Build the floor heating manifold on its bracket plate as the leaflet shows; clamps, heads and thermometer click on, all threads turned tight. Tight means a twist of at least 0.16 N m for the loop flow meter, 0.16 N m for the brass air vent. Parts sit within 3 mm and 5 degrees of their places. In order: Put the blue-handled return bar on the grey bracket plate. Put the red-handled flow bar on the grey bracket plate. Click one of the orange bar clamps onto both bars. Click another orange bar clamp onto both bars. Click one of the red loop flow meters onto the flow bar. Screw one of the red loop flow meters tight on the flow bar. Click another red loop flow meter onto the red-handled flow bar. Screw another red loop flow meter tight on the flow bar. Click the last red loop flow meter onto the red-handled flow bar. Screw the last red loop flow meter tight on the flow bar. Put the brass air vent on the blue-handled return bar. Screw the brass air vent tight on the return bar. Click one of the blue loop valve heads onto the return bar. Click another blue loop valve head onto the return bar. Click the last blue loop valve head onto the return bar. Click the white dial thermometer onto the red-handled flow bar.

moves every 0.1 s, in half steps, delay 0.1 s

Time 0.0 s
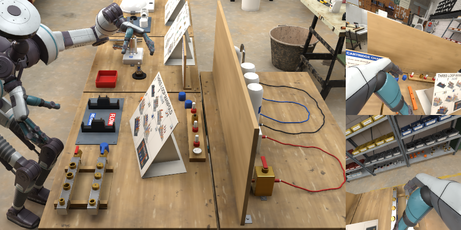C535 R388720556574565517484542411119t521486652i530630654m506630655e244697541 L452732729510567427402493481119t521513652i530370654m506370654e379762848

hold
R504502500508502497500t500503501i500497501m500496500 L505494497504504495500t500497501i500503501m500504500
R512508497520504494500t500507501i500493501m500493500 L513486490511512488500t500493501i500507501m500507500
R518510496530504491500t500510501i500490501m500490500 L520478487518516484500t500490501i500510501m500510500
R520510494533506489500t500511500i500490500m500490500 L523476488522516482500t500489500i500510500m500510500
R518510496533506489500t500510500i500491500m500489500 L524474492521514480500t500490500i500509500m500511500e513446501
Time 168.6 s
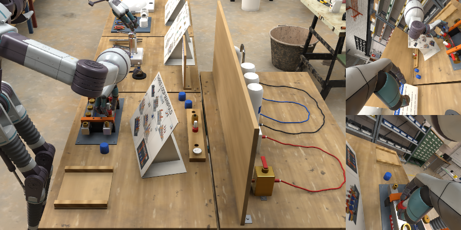C535 R424772655499600500439500421028t521533653i530581655m506582654e424686576 L440714766544589515443515581036t521470653i530414654m506414654e309658843

Rt500500501i500495500m500496500
Rt500498500i500495500m500496500
Ri500501500m500496501
R500500500m500496501
Rm500495500
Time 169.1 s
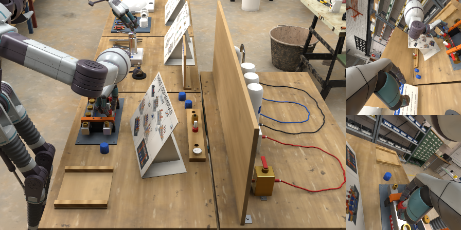C535 R423772655499600500439500421023t521532653i530577655m506575655e424686576 L440714766544589515443515581036t521470653i530414654m506414654e309658843

Rt500503500i500496499m500499499
Rt501507499i500494498m500499498
R500500500500502500500t501509498i500493498m500498498
R500500500500532500500e503478493
R499500498500572500500e494480471
R501500497500596500500
R498500497500598500500t501508498i500493498m500497499
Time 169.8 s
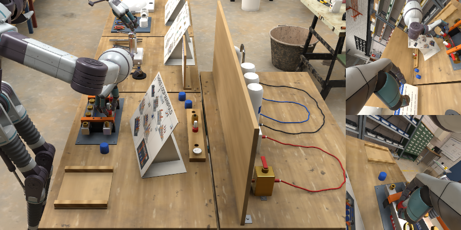C535 R423772655500600500421500438020t521535653i530576654m506574654e424684574 L440714766544589514443515581036t521470653i530414654m506414654e309658843

R498500497501600502500t502510498
R498500497501602502500t503511498i499493498
R498500497501604502500m500497499
R498500497502606499500e433508405
R497500495502608499500
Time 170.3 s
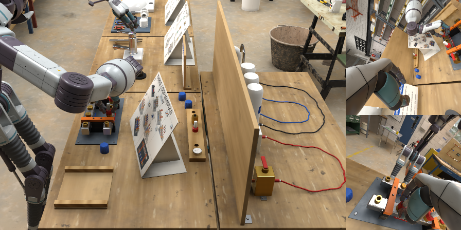C535 R423772655500600499403500526019t520535653i530575654m506574654e412690554 L440715766544589514443515581036t521470653i530414654m506414654e309658843

R497500495503606501500e424496408
R497498495503600501500
R495498496502590499500
R496500498503584498500e442488442
R496500498503576498500
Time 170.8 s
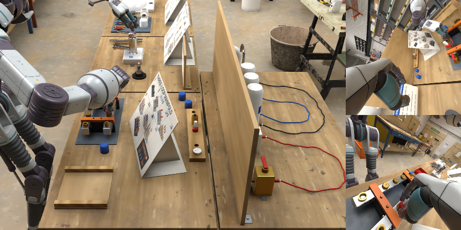C535 R422772656499600498463501593019t519536653i529576654m505576655e395689534 L440715766544589514443515581036t521470653i530414654m506414654e309658843

R494498499503570501500e448518462
R494500499503566501500e440546469
R496500498502554499500t505509498i500491497m501494497
R496498498501536497500
R496500498499526498500
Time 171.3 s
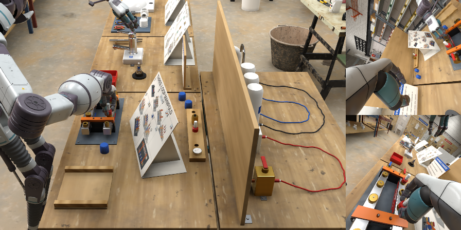C535 R422772656499600500523501597019t521537652i530576655m506577655e383694525 L440714766544589514443515581036t521470653i530414654m506414654e309658843

R496500498500522500500t502507498m500492497
R496498498500522500500
R496498498499522498500
R496498498499522498500
R496498498500524500500
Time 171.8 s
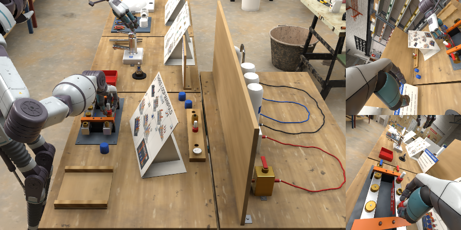C535 R422772656499600500544501590018t522537652i530576654m505577655e380698524 L440715766544589514443515581036t521470653i530414654m506414654e309658843

R496498498500524500500
R496498498499524498500
R496498498499524498500t500507499
R496498498500526500500
R498498497500528500500
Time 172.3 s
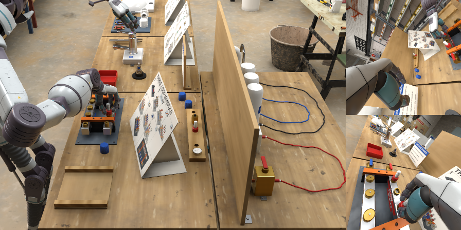C535 R422772656499600500562501578018t522538652i530576654m505577655e377703525 L440715766544589514443515581036t521470653i530414654m506414654e309658843

R498498497499530498500
R498498497499530498500e499520510
R496498498499528498500
R496500498500530500500
R499500498498554501500
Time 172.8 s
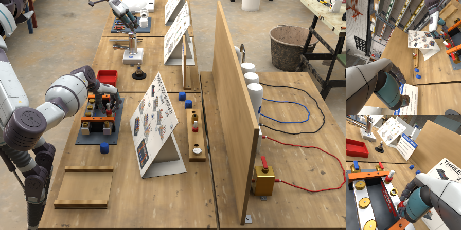C535 R422772657500600500580500560018t522538653i530576654m505577655e376709527 L440715766544589514443515581036t521470653i530414654m506414654e309658843

R499500498498584501500e518576562
R499500498497602499500
R499500498497604499500e537586602
R497500499494572499500
R496500500494530499500t498506498
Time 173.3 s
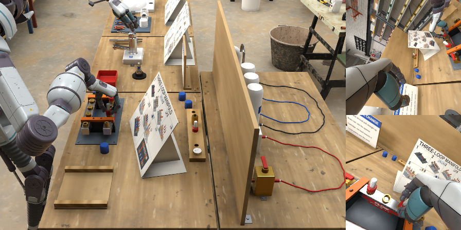C535 R423772657499600502600501491018t523538653i530576654m505577655e381727543 L440715766544589515443514581036t521470653i530414654m506414654e309658843

hold
hold
R499500498500500500500
hold
hold
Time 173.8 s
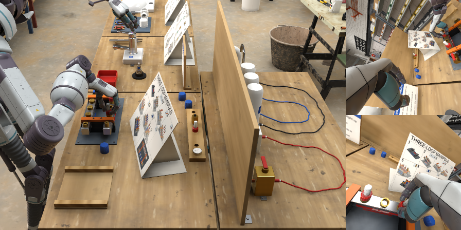C535 R423773657500600501597501478018t522537653i530575654m505576655e383731548 L440715766544589515443514581036t521470653i530414654m506414654e309658843

hold
R500500500
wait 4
R500500500
hold
hold
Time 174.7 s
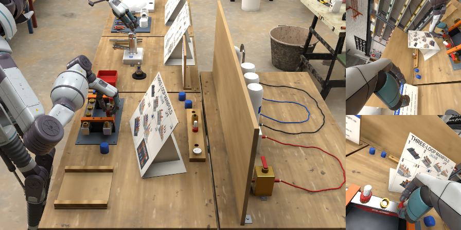C535 R424773657499600501597501478018t522536653i530574654m505576654e383731548 L440715766544589515443515581036t521470653i530414654m506414654e309658843

Rt498509498i499493498m501494498
R497500499t499506499i500496499m501496499
R494498499500498500500t500501500i500499500m500499500
R492498498498494501500t500499500i501500500m500500499
R493500497497494499500i500500499
R494500499500494500500t500498500i500500499m500500499
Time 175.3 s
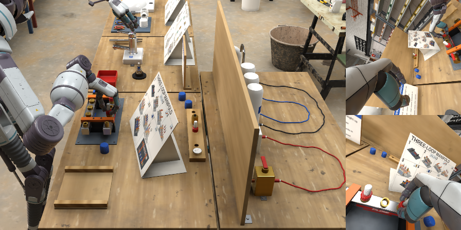C535 R423772657499600500598501479020t522536653i530577655m505578655e382730548 L440715766544589515443515581036t521470653i530414654m506414654e309658843

R497498499500494500500t500498500
R497498499500484500500t500496500i499502500m500503500
R497498499500448500500t500494500i499507500m500509500
R496498498503412501500i499508499m500510499e477414411
R495496496503398501500t500498501i499506500m500506500
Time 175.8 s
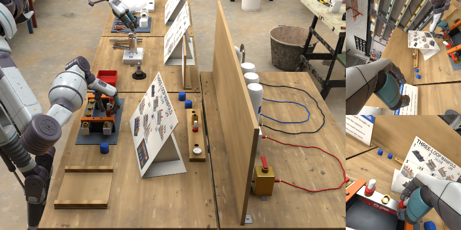C535 R423773657499600499600501499030t522531653i530581654m505582655e381726543 L440715766544589514443515581036t521470653i530414654m506414654e309658843

R497496495504398500500i500502500m500501500e478400419
R500496496506406501500t500501500m500498500
R501498497504412502500
R502498499504420502500
R502498499504428502500
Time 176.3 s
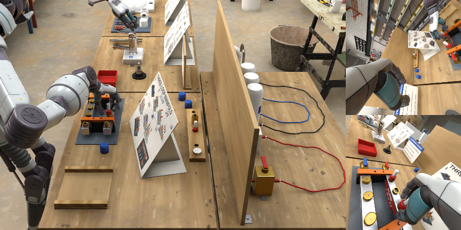C535 R422772656500600498564502577036t522530653i530587654m505587654e379703525 L440714766544589515443515581036t521470653i530414654m506414654e309658843

R502498496504434502500
R503498498504434502500
R503498498504434502500
R503498498502436503500e539474525
R502500499501432502500
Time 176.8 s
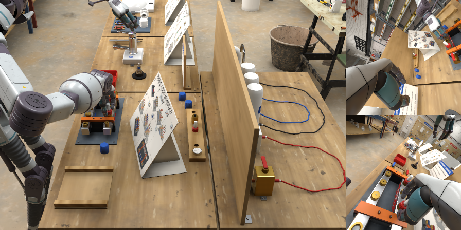C535 R422772655501600499506500600036t522530653i530587654m505586654e386691526 L440714766544589515443514581036t521470653i530414654m506414654e309658843

R504498500501424502500
R503502501499418503500
R504498500498410501500
R503500501498402501500e572504578
R504500502498396501500
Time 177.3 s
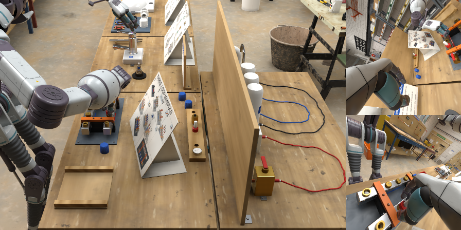C535 R422772655501600500439500579036t522530653i530587654m505586654e398691537 L440714766544589515443514581036t521470653i530414654m506414654e309658843

R504498502498394501500e575494594
R504498502498396501500
R504498502497396499500e564486595
R502502503497396499500
R503500505497396499500e551480586
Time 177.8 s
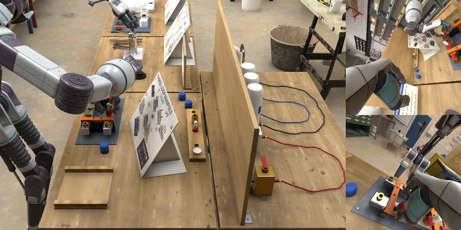C535 R423772655500600502400500496036t522530653i530587654m505586654e415690559 L440715766544589515443514581036t521470653i530414654m506414654e309658843

R502500503497394499500
R502500503496400498500e535474568
R501500502496434498500
R501498502497474499500
hold
